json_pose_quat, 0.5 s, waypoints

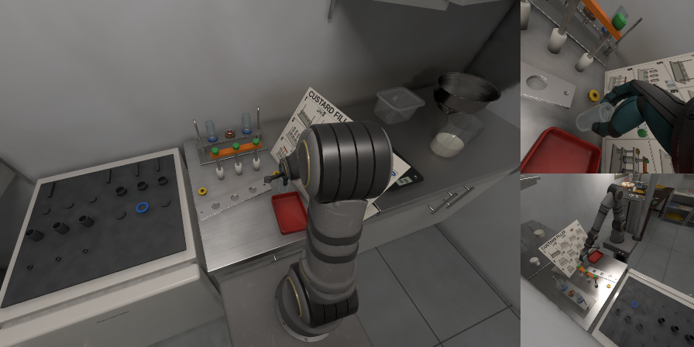R 434 -104 67, 0 -2 -100, 95 -30 1, 33, tips 12 15 104, 20 60 105, 6 61 106. Base. Head -19 52. Camera 11 134 691, 59 -21 -78, -33 -94 0
{"arm": {"position": [0.434, -0.104, 0.067], "rotation": [0.008, 0.806, 0.592, -0.007], "gripper": 0.033, "thumb": [0.012, 0.015, 0.104], "index": [0.020, 0.060, 0.105], "middle": [0.006, 0.061, 0.106]}, "base": [0.000, 0.000, 0.000], "head": [-0.338, 0.899]}

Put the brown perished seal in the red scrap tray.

{"arm": {"position": [0.434, -0.104, 0.066], "gripper": 0.052, "thumb": [0.013, 0.006, 0.104], "index": [0.020, 0.071, 0.105], "middle": [0.006, 0.072, 0.106]}}
